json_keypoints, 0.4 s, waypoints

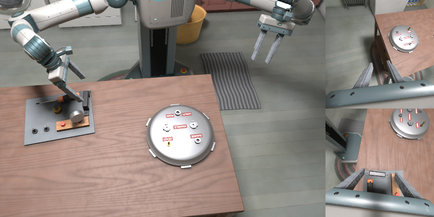R 445 -459 141, 6 38 -92, 99 -15 1, 112. L 535 295 253, 36 -29 -88, -29 -94 19, 52. Base. Camera 1210 -301 1109, -52 14 -85, 22 97 3
{"right": {"points": [437.6, -504.8, 251.6, 379.9, -449.4, 140.4, 510.4, -469.3, 141.2]}, "left": {"points": [491.1, 329.8, 359.2, 524.6, 261.1, 260.0, 545.2, 328.5, 246.3]}, "base": [0.0, 0.0, 0.000]}

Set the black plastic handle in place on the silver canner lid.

{"right": {"points": [436.6, -516.6, 250.9, 376.3, -471.2, 136.7, 507.1, -488.8, 136.9]}, "left": {"points": [476.5, 320.4, 358.1, 511.9, 272.5, 247.9, 523.1, 343.3, 244.1]}}
